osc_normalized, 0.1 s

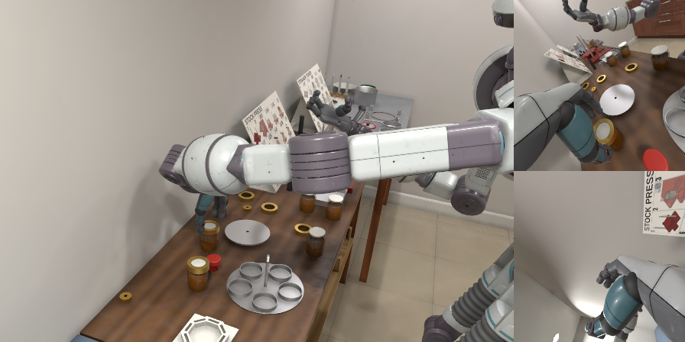R 564 -264 390, -11 70 71, 99 16 0, 81, tips 21 7 153, 34 108 154, 10 109 154. L 799 178 101, -1 -2 -100, 13 99 -2, 71, tips 22 -13 153, 34 -104 154, 9 -104 154. Base. Camera 307 1305 862, 27 -86 -43, -94 -33 7

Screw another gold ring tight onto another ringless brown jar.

[0.000, 0.000, 0.000, 0.000, 0.000, 0.000, -0.36, 0.000, 0.000, 0.000, 0.000, 0.000, 0.000, 0.000, 0.000, 0.000, -0.034, -0.098, 0.062, 0.000, 0.011, 0.027, -0.19, 0.000, 0.000, 0.000, 0.000, 0.000, 0.000, 0.000, 0.000, 0.000, 0.000, 0.000, 0.000]
